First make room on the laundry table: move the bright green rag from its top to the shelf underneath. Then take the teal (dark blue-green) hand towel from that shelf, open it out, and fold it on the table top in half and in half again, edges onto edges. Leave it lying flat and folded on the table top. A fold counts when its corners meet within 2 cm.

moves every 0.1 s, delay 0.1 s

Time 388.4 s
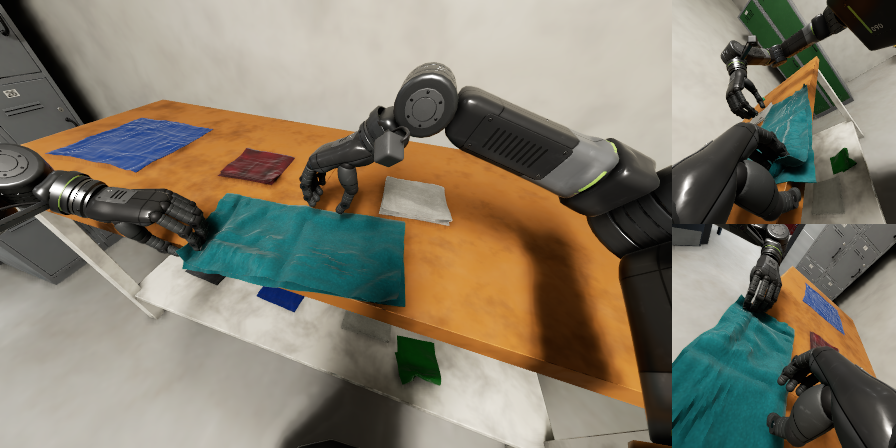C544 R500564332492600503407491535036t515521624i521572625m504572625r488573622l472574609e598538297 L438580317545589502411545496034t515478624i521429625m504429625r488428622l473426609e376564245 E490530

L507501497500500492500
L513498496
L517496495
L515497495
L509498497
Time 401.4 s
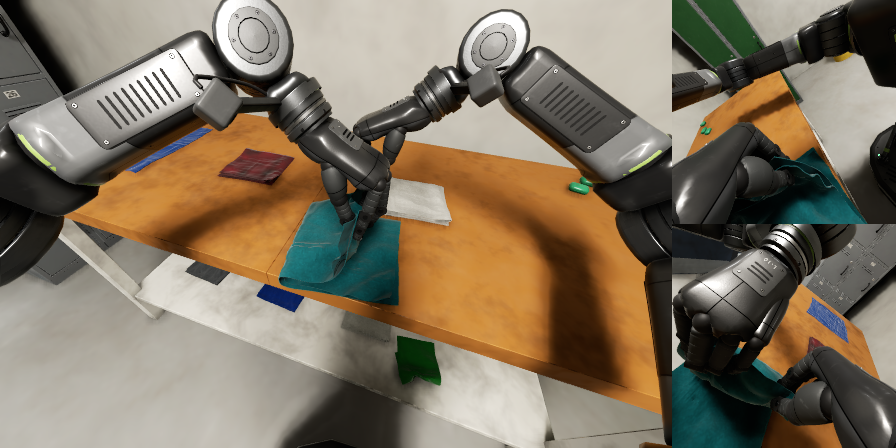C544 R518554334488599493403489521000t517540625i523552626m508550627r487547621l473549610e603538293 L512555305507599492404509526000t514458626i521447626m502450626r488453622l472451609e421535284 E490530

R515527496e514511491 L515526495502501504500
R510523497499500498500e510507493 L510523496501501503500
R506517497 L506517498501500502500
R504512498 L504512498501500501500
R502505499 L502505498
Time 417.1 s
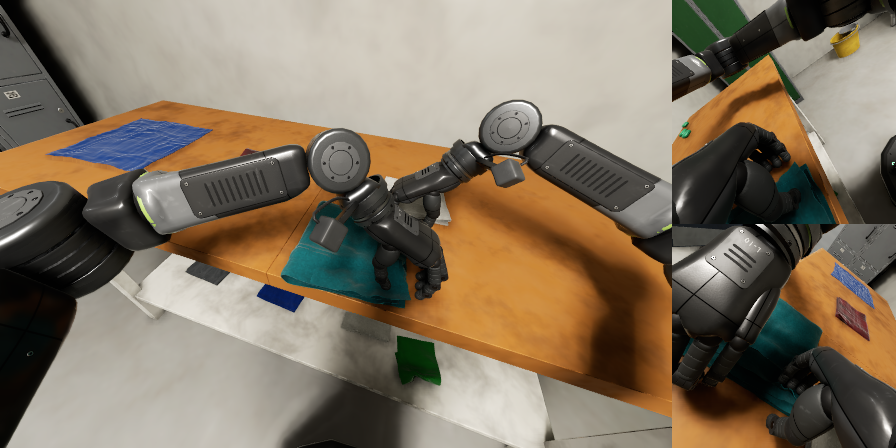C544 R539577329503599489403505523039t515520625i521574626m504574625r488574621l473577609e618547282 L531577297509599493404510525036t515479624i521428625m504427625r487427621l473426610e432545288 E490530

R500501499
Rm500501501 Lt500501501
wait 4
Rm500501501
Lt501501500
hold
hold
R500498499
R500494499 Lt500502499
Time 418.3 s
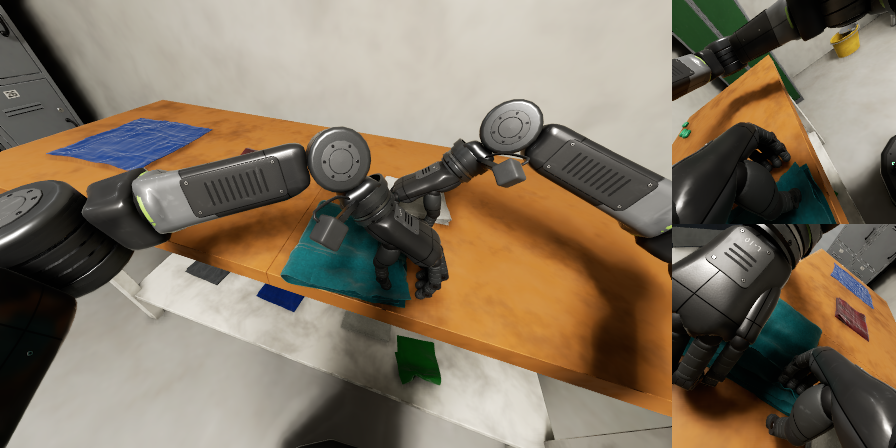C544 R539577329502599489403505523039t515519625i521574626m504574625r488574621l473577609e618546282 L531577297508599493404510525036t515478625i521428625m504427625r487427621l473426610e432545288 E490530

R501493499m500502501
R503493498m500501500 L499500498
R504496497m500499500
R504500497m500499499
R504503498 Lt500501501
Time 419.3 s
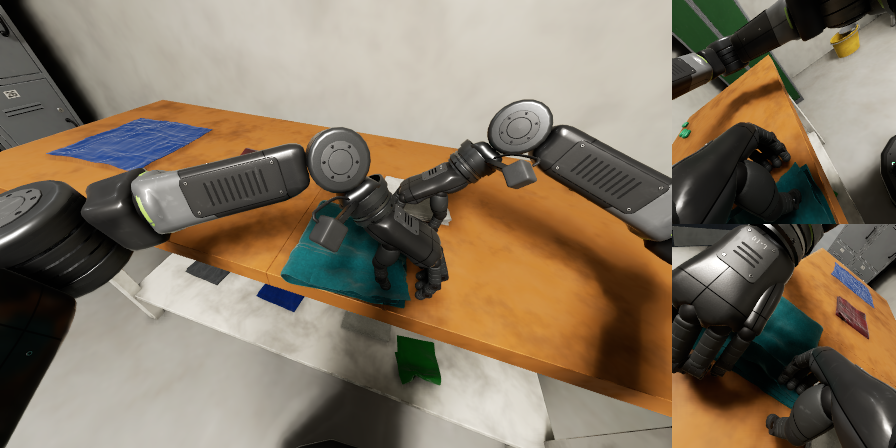C544 R542577328503599489403505523040t515519625i521574626m504574625r488574621l473577609e619547280 L531577297508599493404510525036t515479624i521428625m504427625r487427621l473426610e431545288 E490530

L499484499
L498478500t500499500
L494473501
L489472502e496485497
L482473505e491487496
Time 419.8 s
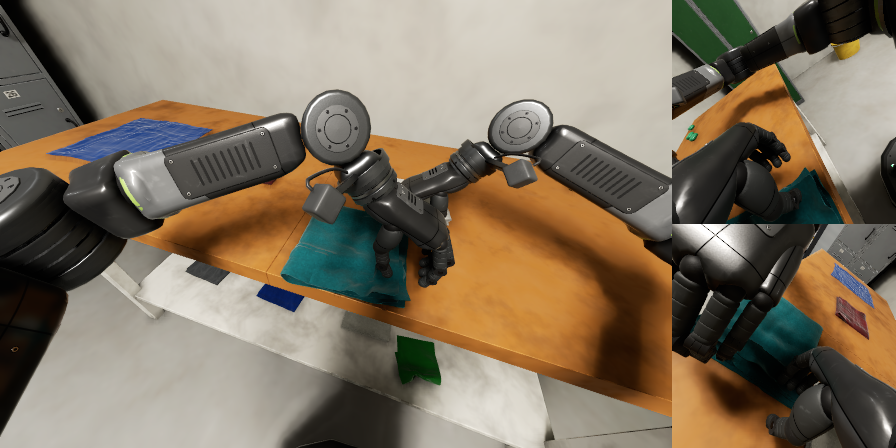C544 R542577328502599489403505523040t515519625i521574626m504574625r488574621l473577609e619547280 L530567298509599492404510525036t515479624i521428625m504427625r487427621l473426610e432541288 E490530

L476477507e486491495
L472483508
L473487508
Rm500501501 L478492506
L484496504
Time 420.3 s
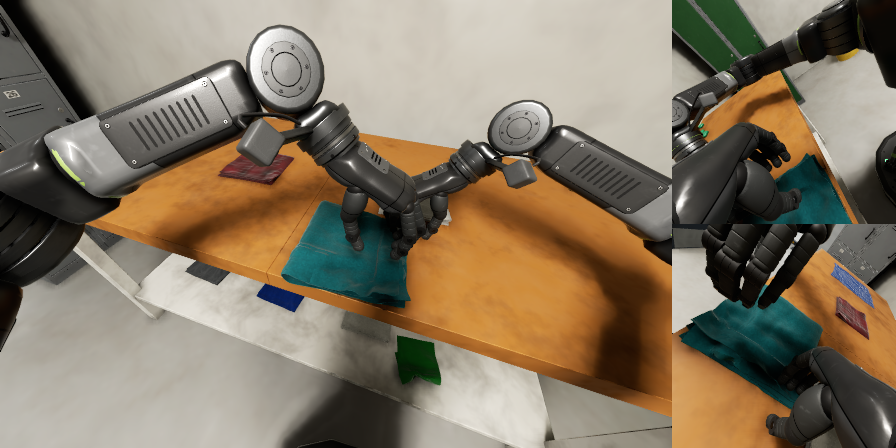C544 R542577328502599489403505523039t515519625i521574626m504574625r488574621l473577609e620547280 L517558302509599493404510525036t515479625i521428625m504427625r487427621l473426610e425537285 E490530

L491498502
hold
hold
hold
L507509493502498503500t500494500i500505500m500505500r500505500l499504500
L515519488502497506500t500489500i500511500m500511500r500511500l499510500
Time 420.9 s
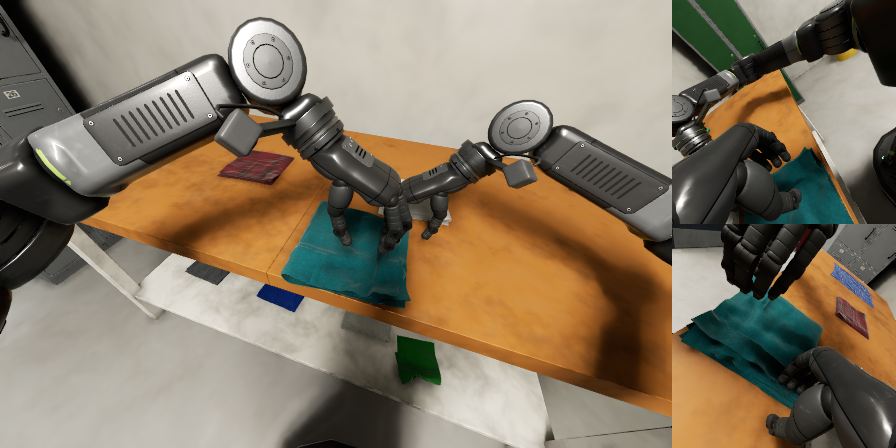C544 R542577328502599489403505523039t515519625i521574626m504574625r488574621l473577609e620547280 L514557303509599492404510525036t515479625i521428625m504427625r487427621l473426610e422537284 E490530

Rm500502501 L518524485503496507500t500495499i500502500m500501500r500506500l500505500e510494502
L518525485504495505500t501485496i500507498m500504499r500506500l500506500e508494501
L514521486504495502500t500497500i500503500m500504500
L511517487504496500500t500494499i500505499m500504500
L506510492t501487496i500509498m501505499
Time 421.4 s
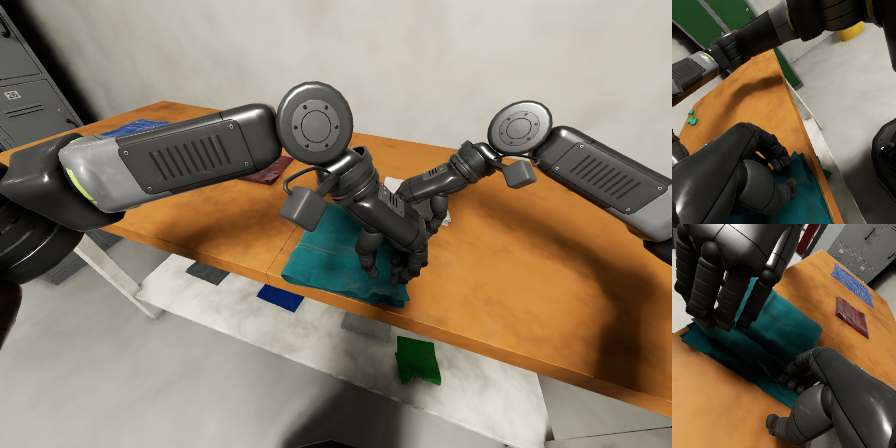C544 R542577328502599489403505523040t515519625i521574626m504575625r488574621l473577609e619547280 L522569297500600499402500518013t516464623i521437624m504435625r487437621l472435610e426536285 E490530

Lt500503501i500499500m501500500
Lt500496499i500502500m500502500
Lt499509503i500496502m500500501
L498499500t500502501i500499501
L495499501t500504501i500498500m500499500r500499500
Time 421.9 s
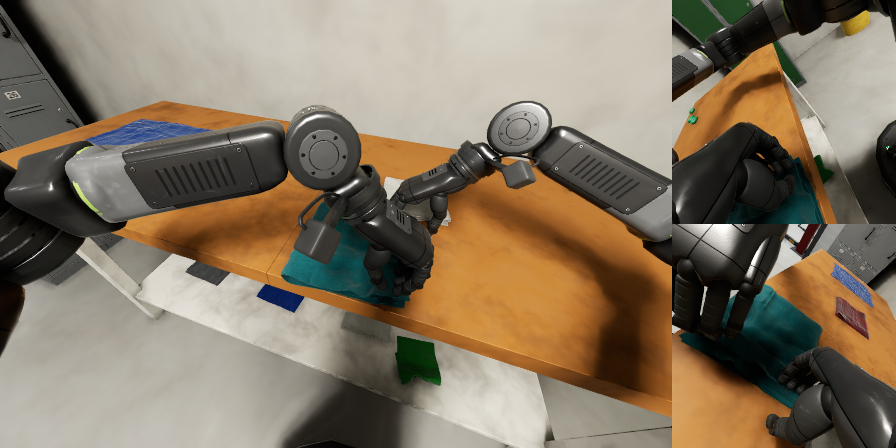C544 R542577329502599489403505523040t515519625i521574626m504574625r488574621l473577609e619547280 L524572295500600501401500516007t516462623i521441625m504439625r487438621l472436610e426536285 E490530

Rm499502502 L492500502500499500500t500504501i500498500m500498500r500498500l500498500
L493504501500499499500t500506501i500497500m500497500r500497500
L498509499499500498500l500498500
Rm500502501 L501511498499500497500i500498500
L501509499
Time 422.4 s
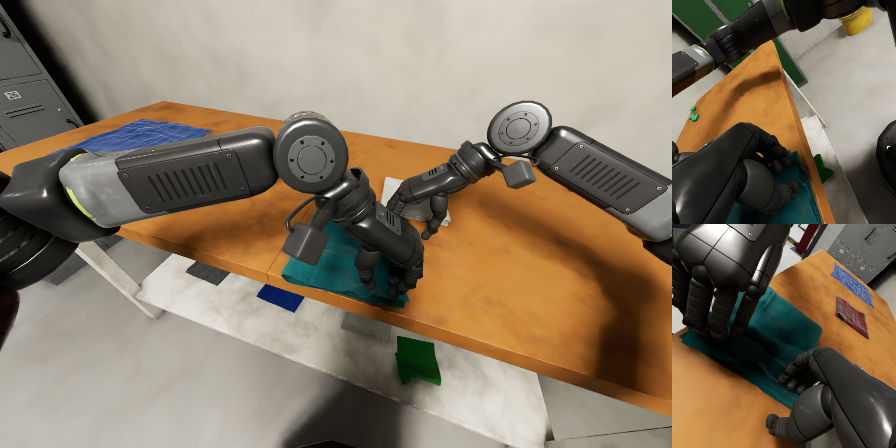C544 R542577329502599489403505523039t515519625i521574626m504574626r488574621l473577609e620547280 L522574296502600500401502515018t515469625i521437625m504436625r487435621l472434610e424538285 E490530

L500505499
hold
L499499499500500499500
hold
R499502499m500502500
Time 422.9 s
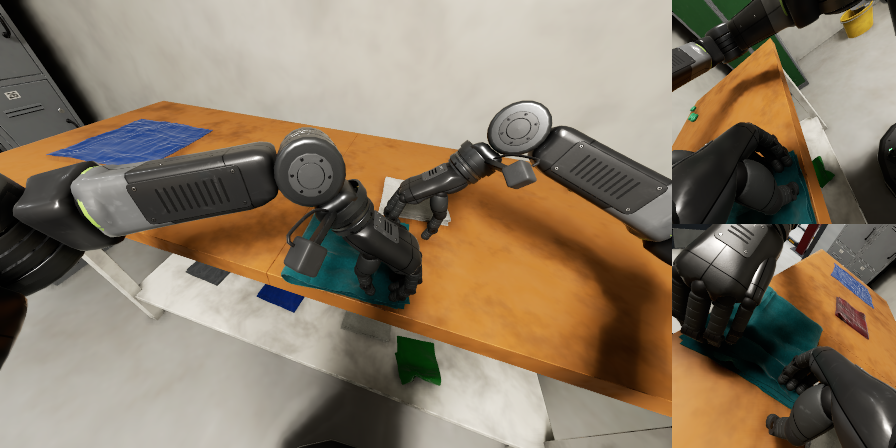C544 R542577329502599489403505523040t515519625i521574626m504574626r488574621l473577609e619547280 L523577296504600499401504515020t515470625i521436625m504436625r487435621l472434610e423541285 E490530

hold
L500500499
Rm500503501 L500502499
L499503499
L499503499
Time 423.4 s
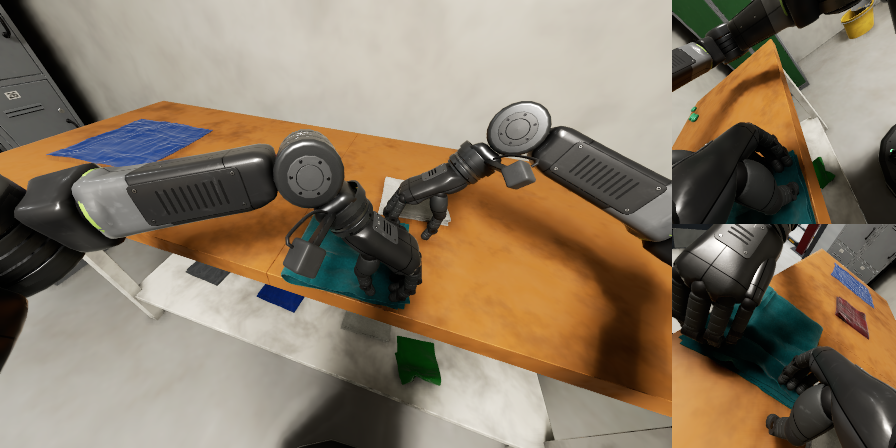C544 R542577329502599489403505523040t515519625i521574626m504574625r488574621l473577609e619547280 L523577296504600499401504515020t515471625i521436625m504436625r487435621l472434610e423541285 E490530

Lt499500500
hold
hold
Li500500501
hold
Rm499503502 Lt499501500
hold
Li500499500
hold
hold
Li500499500
Rm500503501
hold
hold
L499503499i500499500
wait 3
Rm500504502 L499502499t500501500i500499500
hold
Lm499500500
Rm500504501 Li500499500
hold
L499503499
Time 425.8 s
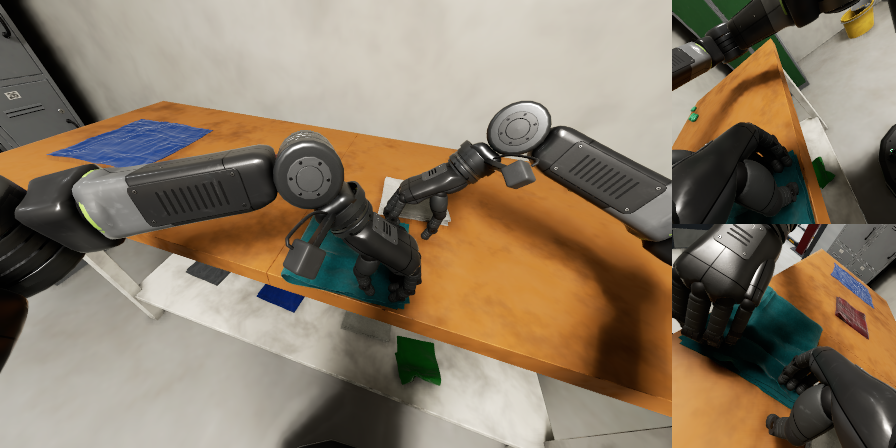C544 R542577329502599489403505523040t515519625i521574626m504574625r488574621l473577609e619547280 L523578296504600500401504515020t515471624i521436625m503436625r487435621l472434610e423541286 E490530

hold
Lt500501501
Lt500498500m501501500r500505500l500504500
Lt501494498i500502499m501502499l500505500
L500502500t501493498i500503499m500503499r500505500
L500502499t500495499
L499502499t500496500i500502500m500501500
hold
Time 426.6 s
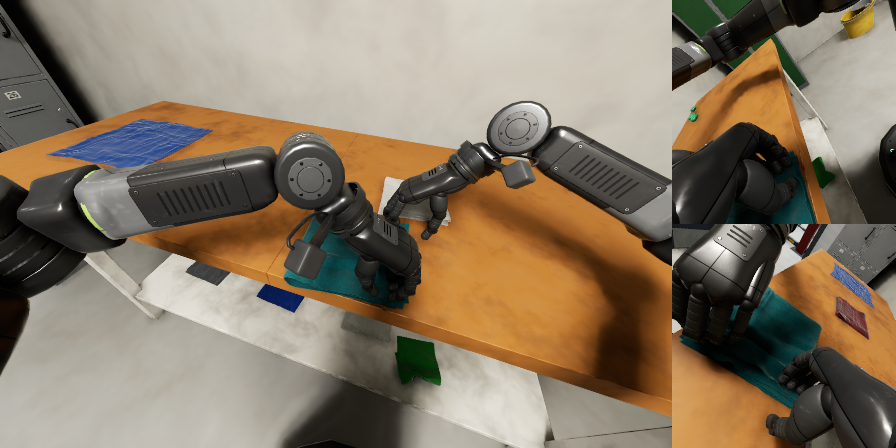C544 R542577329502599489403505523040t515519625i521574626m504574625r488574621l473577609e619547280 L523578296504600499401504515012t515465623i521438624m504438624r487441621l472438610e423541286 E490530

L499502499t500499500r500501500l500501500
Lm500501500l500502500
Lt500502500r500502500
Lt500502501i500500501
R499501499 L499501499t500503501i500499501m500500501
R499496499 L499493499
R499490498 L498484499l500501500
R499485498 L498478500m500501500r500501500
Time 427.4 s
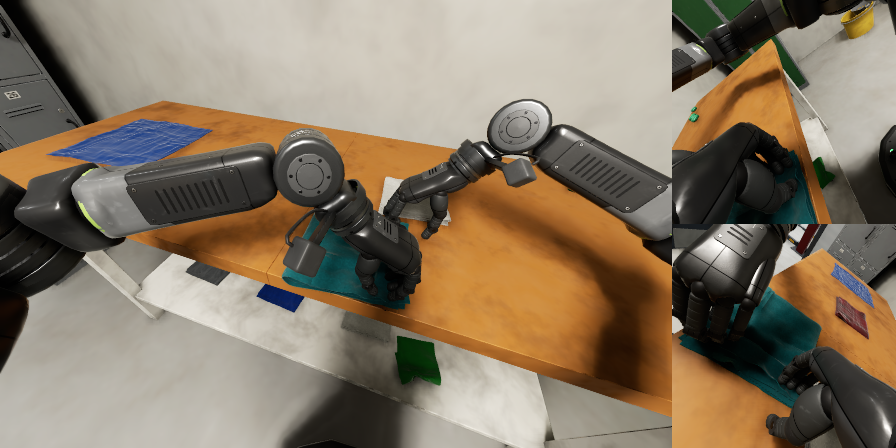C544 R542576328503599489403505523041t515519625i521574626m504577626r488574621l473577609e619547280 L523576296504600499401504515014t515467624i521438625m504438625r487443621l472440610e423541285 E490530

R499483497m500498500 L496478502t500504501i500498500m500497500r500492500l500493500
R498484498m500497499 L494481505l501494500
R499487498m500497499 L492486507t500503500l500494499
R499492499 L494491505l500497499
hold
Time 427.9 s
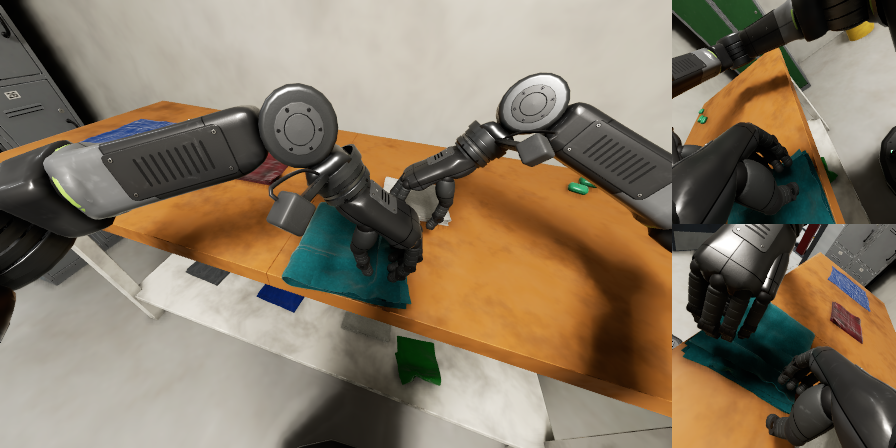C544 R542569328503599489403505523040t515519625i521574626m504575625r488574621l473577609e618545281 L520567298504600499401504515020t515471624i521436625m504436625r487435621l473435609e423537285 E490530

L499499499l500499500
hold
hold
hold
L499500499
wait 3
L489499502500499500500
L479498506
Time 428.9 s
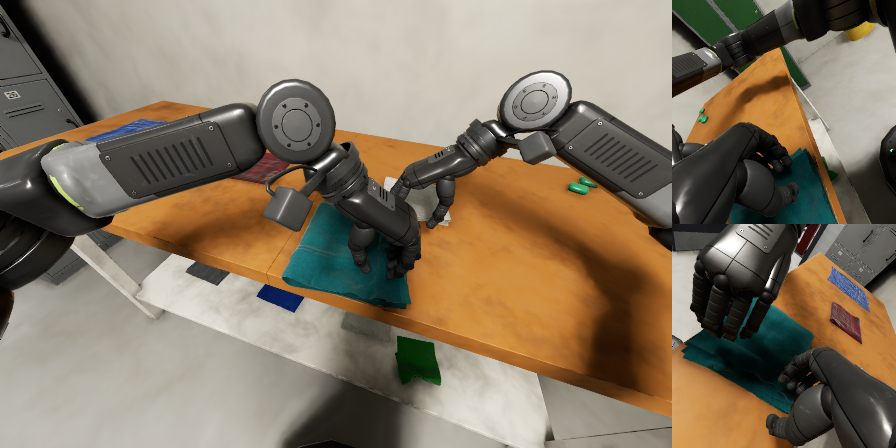C544 R542569328503599488403505523040t515519625i521574626m504575625r488574621l473577609e618544281 L520567299504600499401504515020t515471624i521436625m504436625r487435621l473433609e422537284 E490530

L472498508500498500500e480501493
Re500498500 L472498508500498500500
L472498508500498500500
L473497507
L477498506500499500500
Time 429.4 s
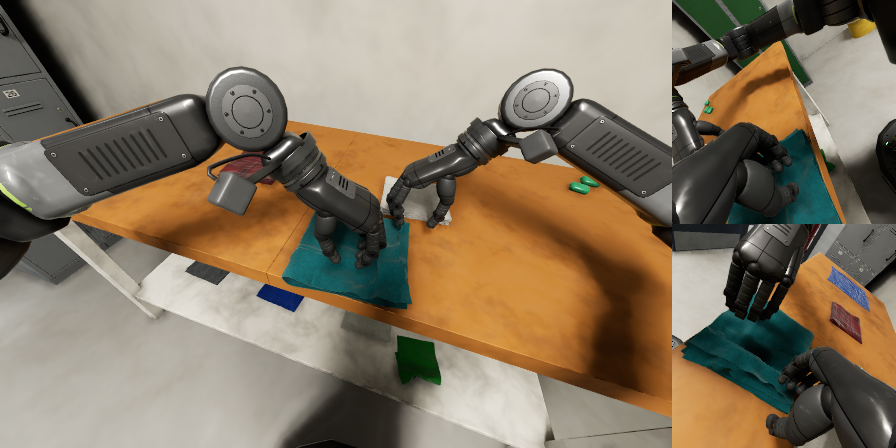C544 R542569328503599489403505523040t515519625i521574626m504575625r488574621l473577609e618544281 L507566303504600499401504512020t515471624i521436625m504435625r487435621l473433609e413538280 E490530

L483498505500499500500
L490499503
hold
hold
hold
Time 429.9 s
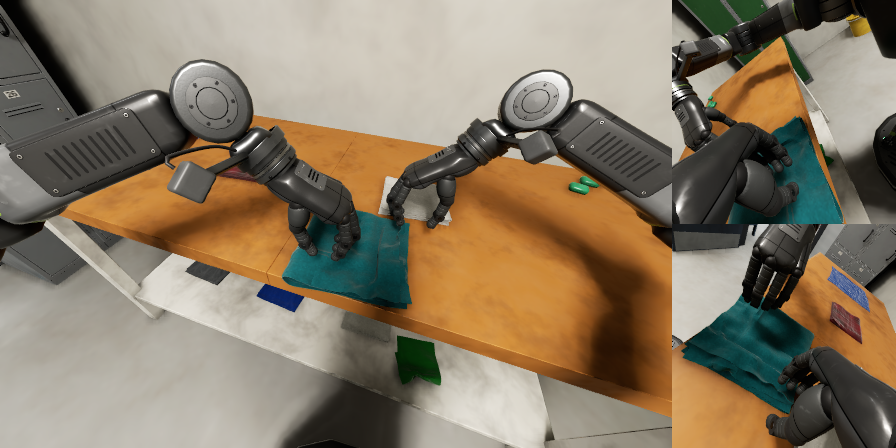C544 R542569328503599488403505523040t515519625i521574626m504575625r488574621l473577609e618544281 L500566305504600499401504511020t515471624i521436625m504435625r487435621l473433609e408540278 E490530

hold
R501499498 L510500496
R503500498500500499500 L522501493
R505501498 L531502490500501500500
R506502497501500499500 L533502490e524494510
R505502497 L534502490501502499500e526494510
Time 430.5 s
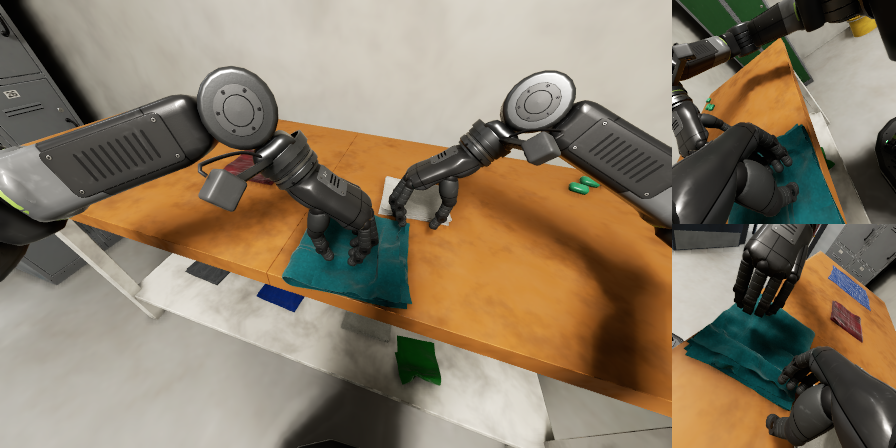C544 R543569327503599488403506523040t515519625i521574626m504575625r488574621l473577609e619544280 L508566303504600499401504511020t515471624i521436625m504435625r487435621l473433609e414539281 E490530

R504502497500500499500 L533501490e526496509
R503503498 L533502490500501499500e528497509
R503503498500500499500 L534502490500501499500
R502504498 L533505491500501499500
R501504498500500499500 L528508491500501499500
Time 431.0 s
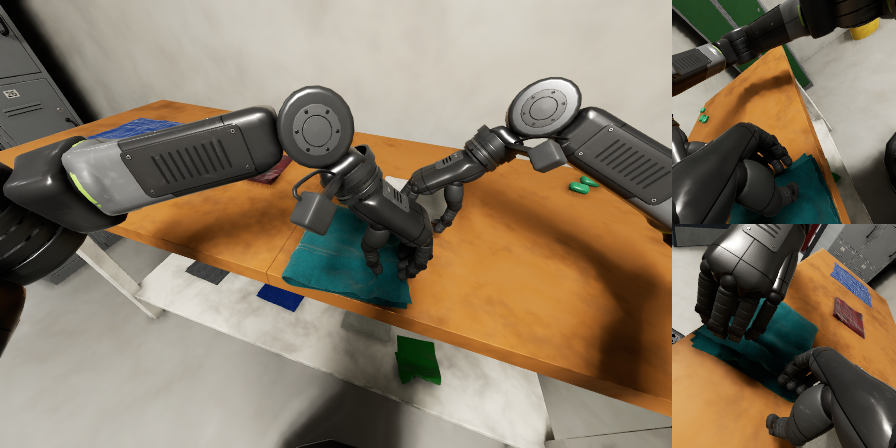C544 R546571327505599489403507523040t515519625i521574626m504575625r488574621l473577609e621545278 L527568298505600499401505514020t515471624i521436625m504435625r487435621l473433609e427536286 E490530

R500504498 L519512493500501498500
R499503499 L511513495500500497500
L504508497
R499499499
hold
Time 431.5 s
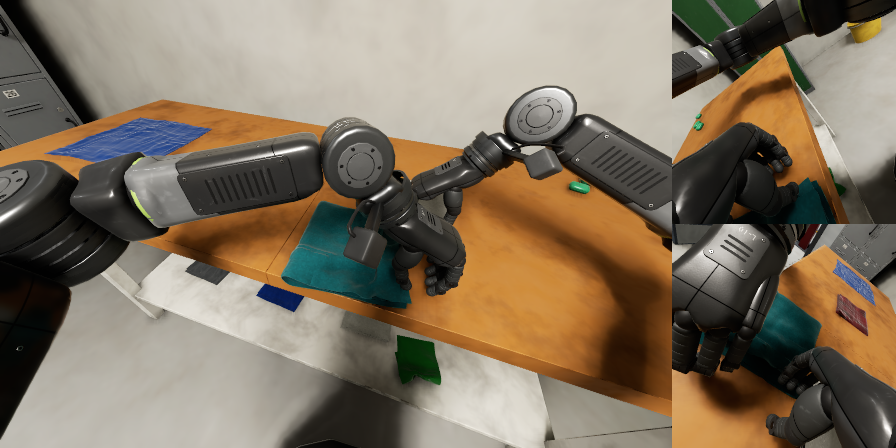C544 R546573326506599489403508523040t515519625i521574626m504575625r488574621l473577609e621545278 L536573296507600499401507515020t515471624i521436625m504435625r487435621l473433609e434539288 E490530

hold
hold
R501502498 L499502499
R503505498 L499505498500501499500
R502507498 L499506497
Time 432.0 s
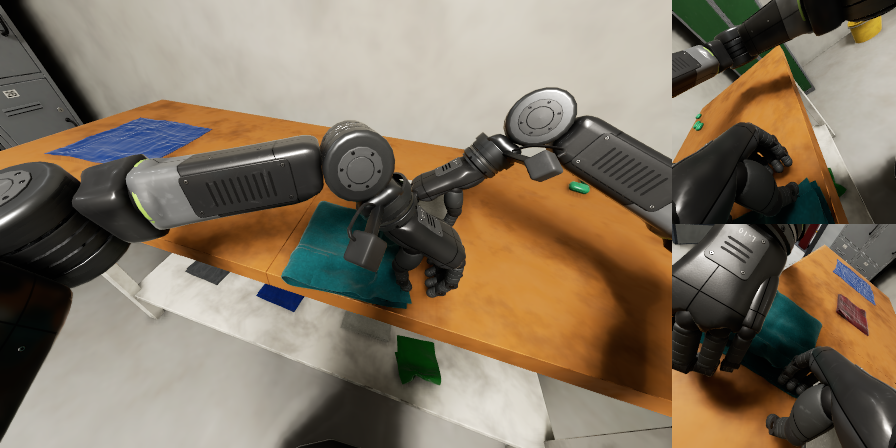C544 R547574326506599489403508523040t515519625i521574626m504575625r488574621l473577609e621546278 L536574296508600499401508515020t515471624i521436625m504435625r487435621l473433609e434540288 E490530

R500507499 L499505497
R499505499
hold
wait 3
R500500498
R500501498
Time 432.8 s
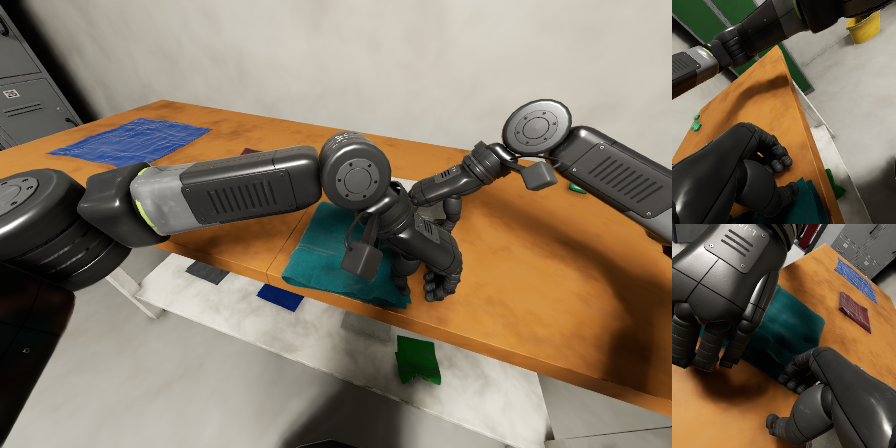C544 R547577326505599489403508523040t515519625i521574626m504574625r488574621l473577609e622547277 L536576295508600499402508516020t515471624i521436625m504435625r487435621l473433609e433541288 E490530

hold
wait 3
L499500499
L499501499
L499501499
Rm500501501
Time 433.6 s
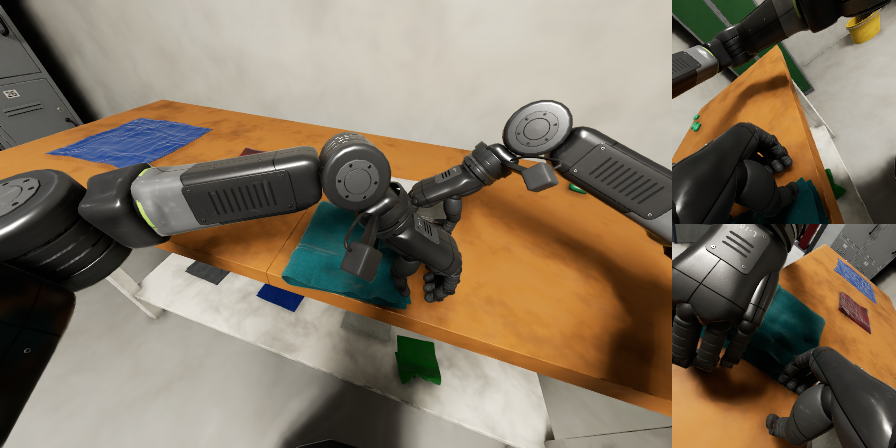C544 R547577326505599489403508523040t515519625i521574625m504574625r488574621l473577609e622547277 L536577295508600499402508516020t515471624i521436625m504435625r487435621l473433609e433542288 E490530

L499500498
hold
L498500498
L497500497
L496500496t500500501
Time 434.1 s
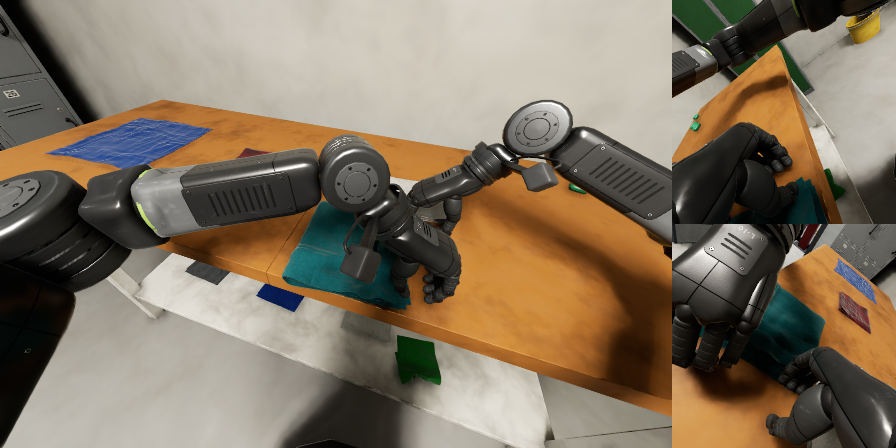C544 R547577326505599489403508523040t515519625i521574625m504574625r488574621l473577609e622547277 L536577295508600499402508516020t515471624i521436625m504435625r487435621l473433609e433542288 E490530

L496499496
L497499497
L497500497
Lt501502500
Lt502503500
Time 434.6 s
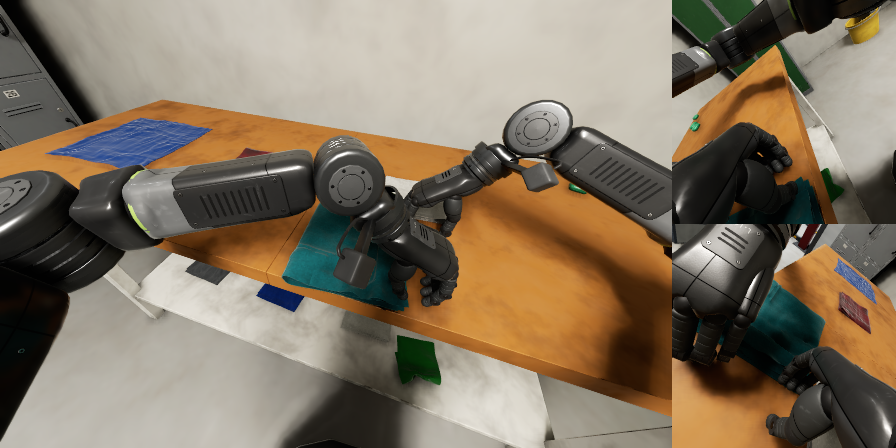C544 R547577326505599489403508523040t515519625i521574625m504574625r488574621l473577609e622547277 L535577294508600499402508516018t514469624i521436625m504435625r487435621l473433609e432542288 E490530

L499500498
Rm500501502
Lt502503501
hold
L499499498t503503501
Rm499502501 L498499497
L498500496
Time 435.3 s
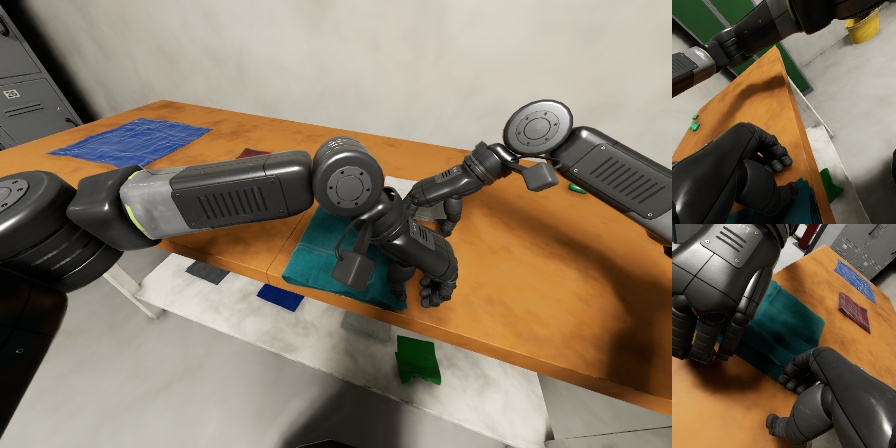C544 R547577326505599489403507523039t515519625i521574625m504574626r488574621l473577609e622547277 L534577293508600499402508516020t515470624i521436625m504435625r487435621l473433609e431542288 E490530

Rm499502500 L498500496
L498499496
L498499497
L498500498
Rm500502501
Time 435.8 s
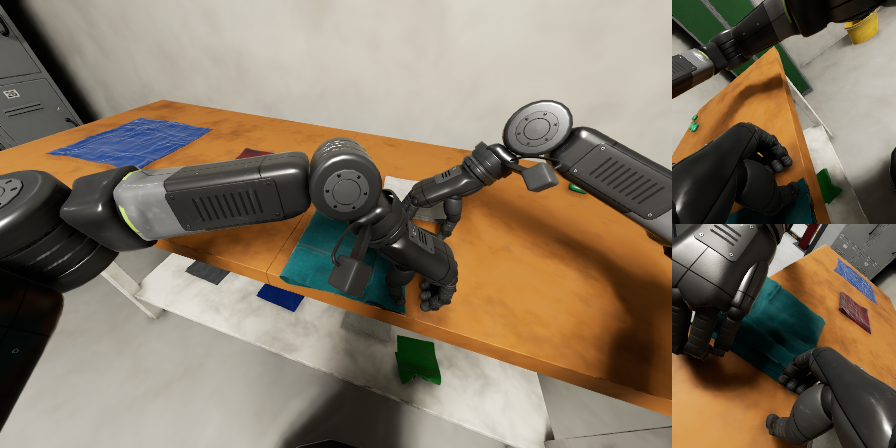C544 R547577326505599489403508523040t515519625i521574625m504574625r488574621l473577609e622547277 L534577292508600499402508516020t516471625i521436625m504435625r487435621l473433609e430542288 E490530

hold
Lt501502500
hold
Lt500502500
R500498499 L498493499
R500492499m500503501 L495481499
R500486498 L487474503t500501500
R500482497m500500499 L476476507t499499500
R501483494501500501500m500498499 L467483510
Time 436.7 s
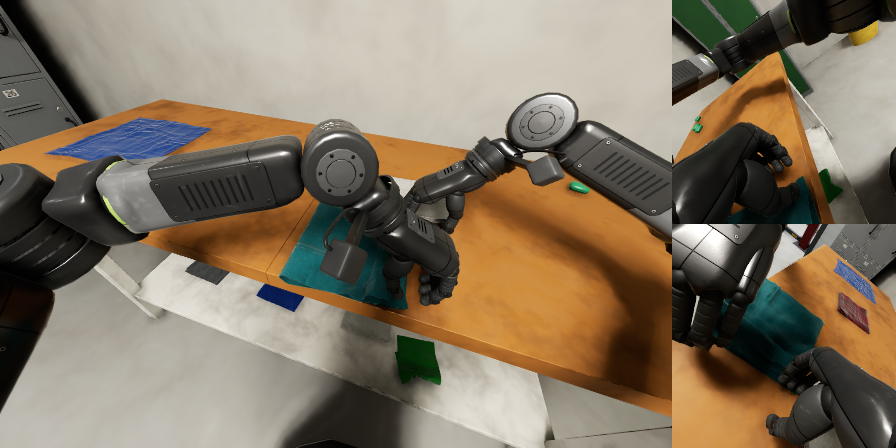C544 R548574326505599489403508523041t515519625i521574626m504577626r488574621l473577609e622546277 L531571292508600499402508516022t516472624i521436625m504435625r487435621l473433609e429539286 E490530

R502486491502501501500 L464489511499500501500e476498492
R503490488502501501500 L465494511500499503500t500499500
R503492485502501502500 L465499511501498505500
R504493483502502503500 L464503511501498507500
R504493483502502503500 L464504511500498507500
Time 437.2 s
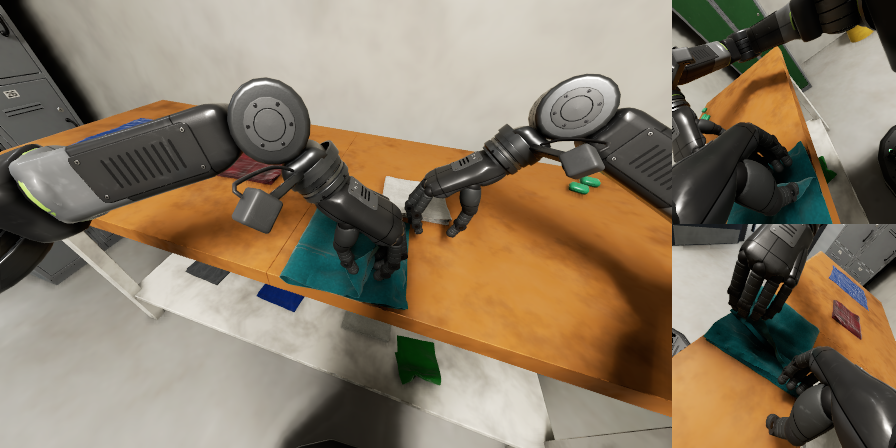C544 R549568321503600492403505525040t515519625i521574626m504575625r488574621l473577609e625545273 L513566299505600499401505514020t515471624i521436625m504435625r487435621l473433609e416539282 E490530

R503494485502501502500 L469502510500498506500
R502496488502501501500 L474502508500498504500
R501497492 L483501505501499503500
hold
L498499499
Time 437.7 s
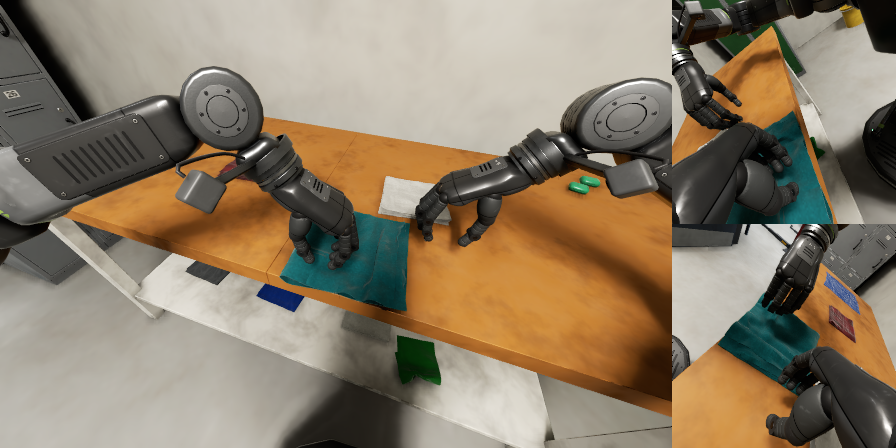C544 R551566315500600495404501527040t515519625i521574626m504575625r488574621l473577609e629546267 L499568304496600500401496511020t515471624i521436625m504435625r487435621l473433609e409539279 E490530

hold
hold
hold
R490500489501501499500 L500503499e500499500
R481501480501503498500 L500506499
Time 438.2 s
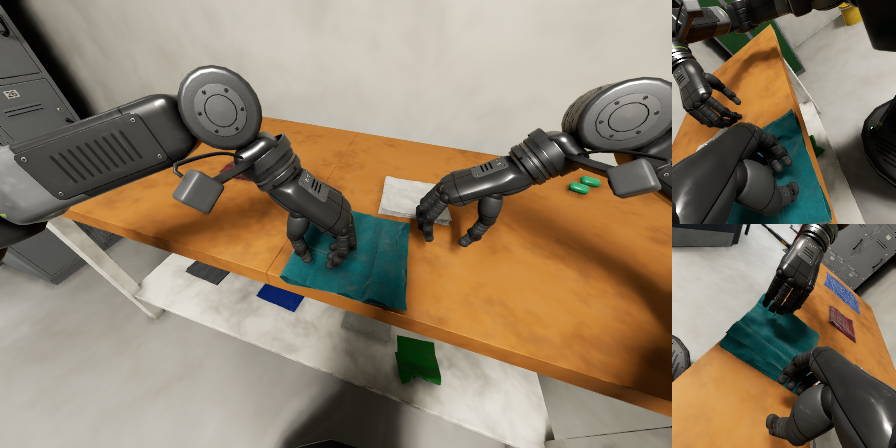C544 R551566315500600495404501527040t515519625i521574626m504575625r488574621l473577609e629546267 L498568304495600500401495511020t515471624i521436625m504435625r487435621l473433609e409539279 E490530

R476502474501504498500 L499508499
R474502473501504498500e497493504 L499509499
R474502473501504497500 L499509499
R474502474501504497500 L500508499500501501500
R474503474501504498500 L500508499500502502500
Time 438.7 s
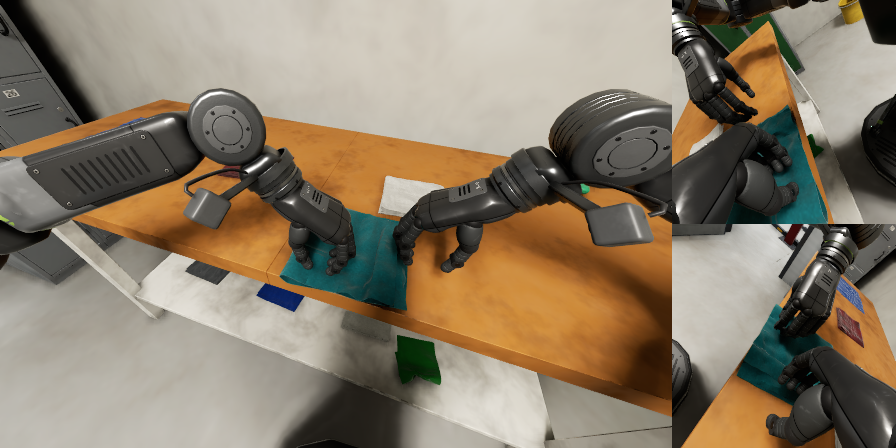C544 R538568302504600497406505534040t515519625i521574626m504575625r488574621l473577609e628543268 L498573304495600500401495511020t515471624i521436625m504435625r487435621l473433609e408540279 E490530

R476504476501504498500 L500508499500503502500
R483508483 L500507499501503501500
R491512491500501499500 L499505499501502501500
R497510497
R499503499
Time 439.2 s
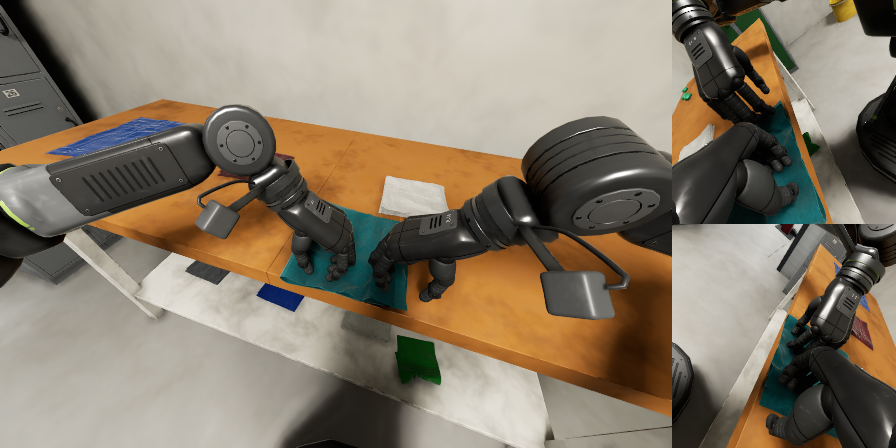C544 R530572293507600498408508539040t515519625i521574626m504575625r488574621l473577609e624541274 L498577304492600501401492515020t515471624i521436625m504436625r487435621l473433609e410542280 E490530

hold
hold
R499499499 L499501499
hold
L499502499
hold
L499502499
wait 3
L499503499i500499501
hold
hold
L498503499
hold
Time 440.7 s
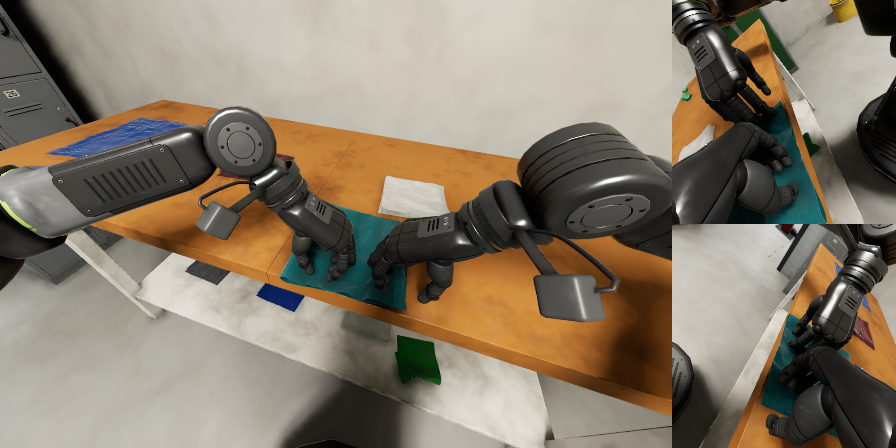C544 R530573293507600497408507538040t515519625i521574626m504575625r488574621l473577609e623542275 L499577304493600501401493515019t515471624i521437625m504436625r487435621l473433609e410542280 E490530

R499500499 Li501498501m500498501
R500502499
R502504498 Li501497501
R503505498
R502504498 Li500497500
hold
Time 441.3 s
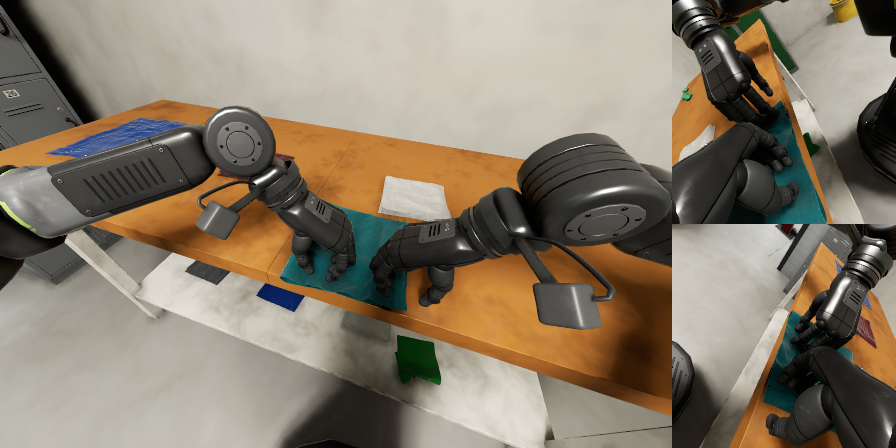C544 R531575293507600497408507538040t515519625i521574626m504575625r488574621l473577609e624543273 L499577304493600501401493515019t515471624i521437626m504436625r487435621l473433609e409542280 E490530

hold
R499499499
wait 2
Li500497501
R499500499
R500500499
R501500499
R502500499 Lm500498500
R502500499
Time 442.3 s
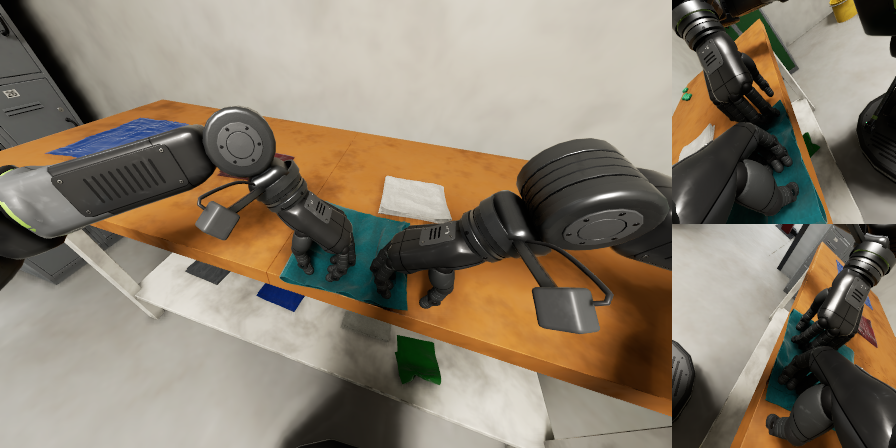C544 R531576293507600497408507538040t515519625i521574626m504575625r488574621l473577609e625543273 L499577304493600501401493515020t515471624i521436625m504436625r487435621l473433609e409542280 E490530

R503500499
R503500499 Lm500498501
R503500499
R503500499 Lm500499501
R503500499
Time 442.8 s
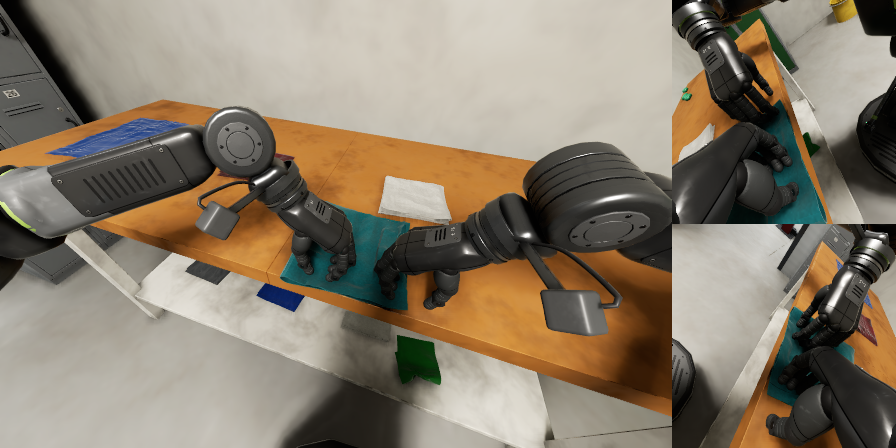C544 R533576293507600497408507538040t515519625i521575626m504575625r488574621l473577609e626544271 L499577304493600501401493515020t515471624i521436625m504435625r487435621l473433609e409542280 E490530

Li500497502
R500500499i500499500
hold
hold
Li500496500
Ri500498499
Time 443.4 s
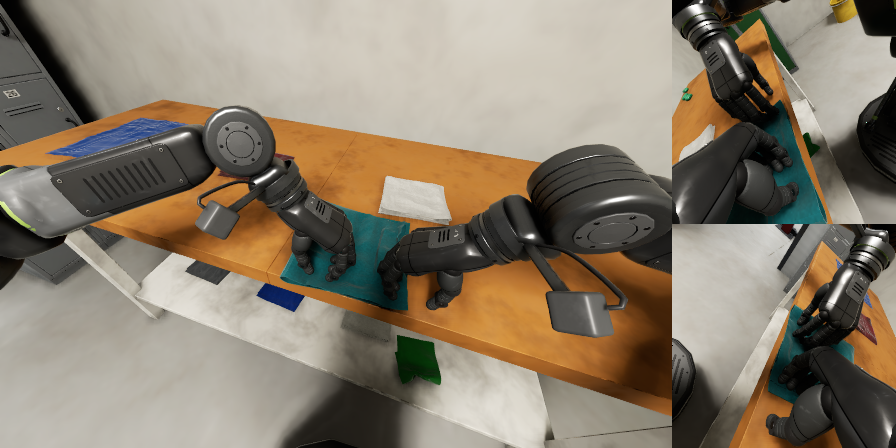C544 R534577293507600497408507538040t515519625i521575626m504575625r488574621l473577609e627544270 L499577304493600501401493515020t515471624i521436626m504435625r487435621l473433609e409542280 E490530

R500499499
hold
R501499498i500498500m500499500
Lm500500501
R501499499
R501499499
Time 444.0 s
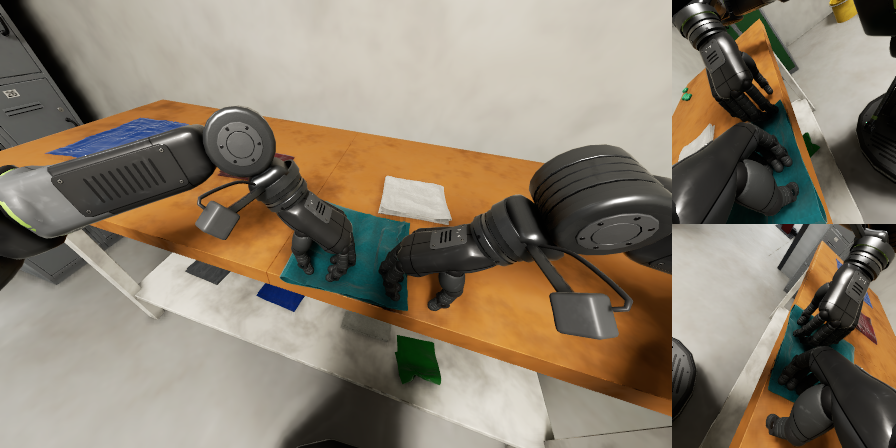C544 R534576293507600497408507538039t515519625i521573625m504574625r488574621l473577609e628544269 L499577304493600501401493515020t515471624i521436625m504435625r487435621l473433609e409542280 E490530

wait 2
Ri500500501
Lm499499500
hold
R500500499
R500501499i500501500 Li501496501m500499500
Ri500501499m500501500
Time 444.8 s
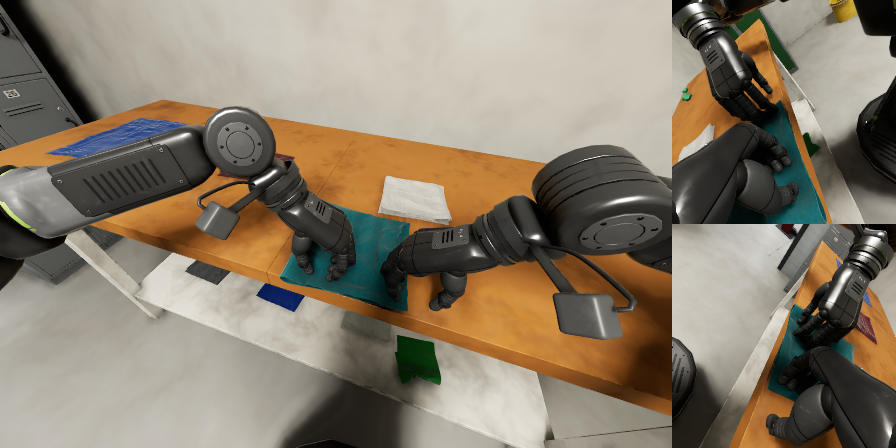C544 R535577293507600498408507538039t515519625i521574626m504574625r488575621l473577609e628545269 L499577304493600501401493515020t515471624i521436625m503436625r487435621l473433609e409543280 E490530

R499501499
R499502499
hold
Lm501499501
hold
Li500496501
R500501499i500501501m500501501
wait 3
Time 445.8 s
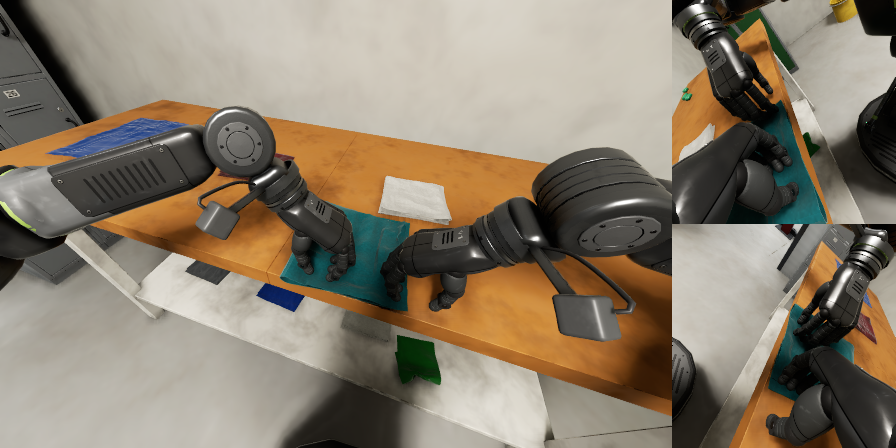C544 R535577293506600498408507538039t515519625i521574625m504574625r488575621l473577609e628545268 L499577304493600501401493515020t515471624i521436625m504436625r487435621l473433609e409543280 E490530

hold
hold
Lm499500500
hold
hold
hold
Ri501502500
hold
hold
Rm500501500 Lm501500500
hold
Ri500501501
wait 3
Ri500502500
hold
Lm499499501
R499501499
hold
hold
R500490502i499502500
R500481506499500499500
R501480515499500499500i499500500
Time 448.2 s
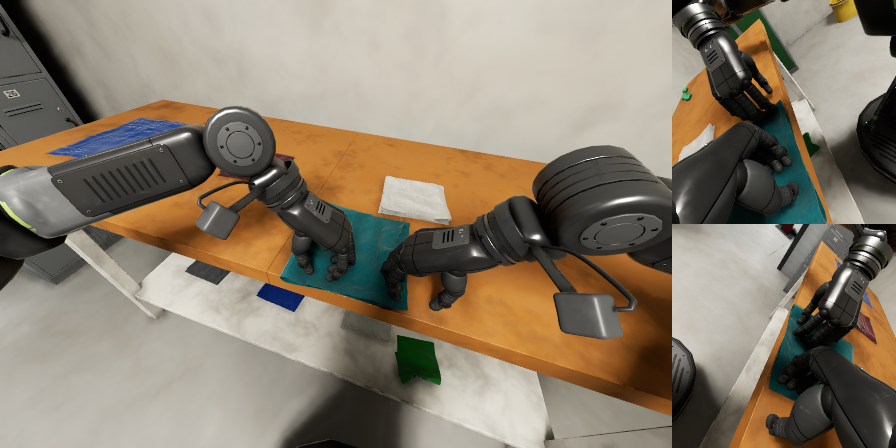C544 R535575293507600498408507538040t515519625i521575626m504575625r488574621l473577609e628544269 L498577304493600501401493515020t515471624i521436625m504436625r487435621l473433609e409543280 E490530

R503486523499499499500i500499500 Lm500499500
R505493528500499499500m500499500 Li501496502
R505497529500499499500i501499500
R505499530500499500500
R505499530501498500500 Li500496501
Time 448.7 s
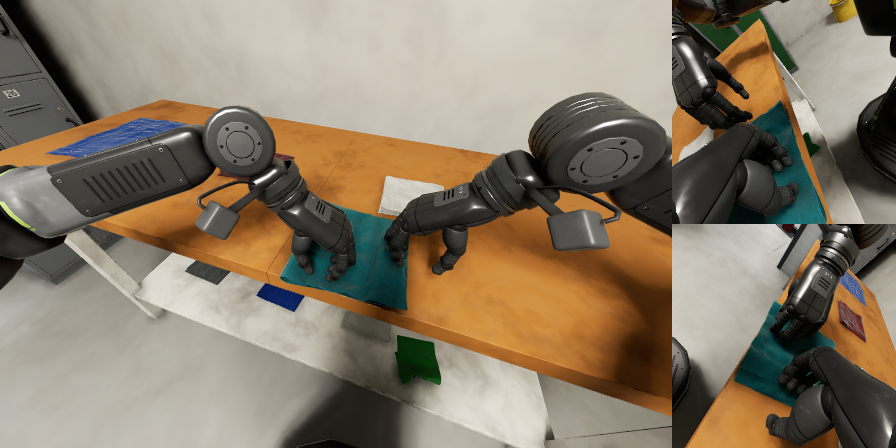C544 R537569305508600496408509537040t515519625i521575626m504574625r488574621l473577609e625543273 L499577304493600501401493515020t515471624i521436626m504435625r487435621l473433609e409542280 E490530

R505499530
R505499530e493499509
R505499530500499500500e492496509 Lm501500500
R504498529e492499510 Li500495500
R504498525500499500500e492501510
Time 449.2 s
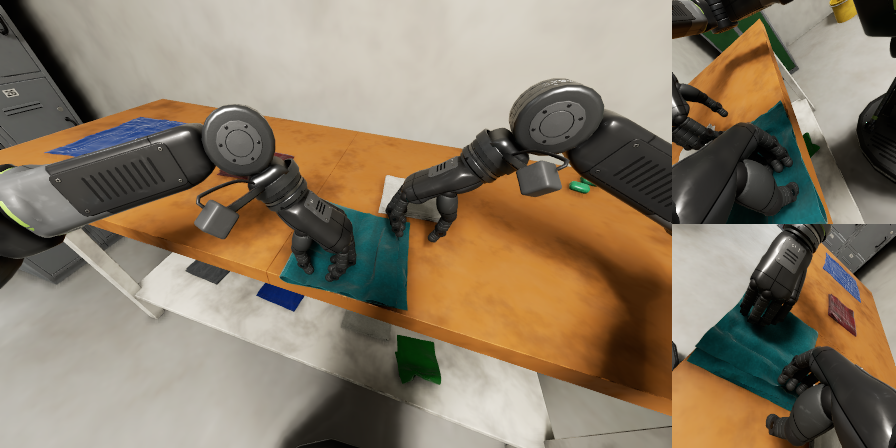C544 R540569322508600496407509535040t515519625i521575626m504574625r488574621l473577609e621543278 L499577304493600501401493515020t515471624i521436626m504435625r487435621l473433609e409542280 E490530

R503499519e493501508
R502498511 Lm499500500
hold
hold
R499499499
